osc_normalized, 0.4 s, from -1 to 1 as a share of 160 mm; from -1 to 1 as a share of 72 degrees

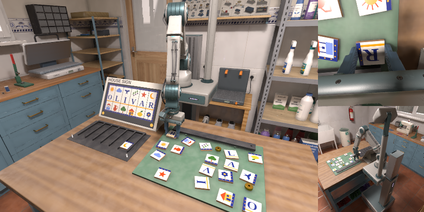R 482 125 30, 0 0 -100, -1 -100 0, 49. Base. Camera 1148 423 531, -79 -44 -43, -47 88 -3

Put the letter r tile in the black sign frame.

[0.234, -0.172, 0.242, 0.000, -0.001, 0.007, 0.29, 0.000, 0.000, 0.000]
